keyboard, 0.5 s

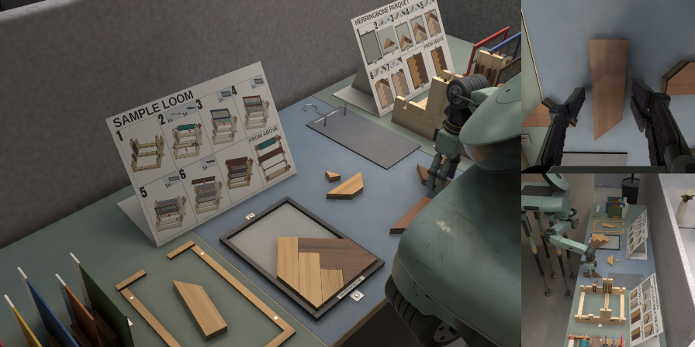R 459 826 1040, -1 100 0, -72 0 -69, 63. Base. Camera 1677, 0 62 79, 100 0 0

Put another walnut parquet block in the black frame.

> f1 x29
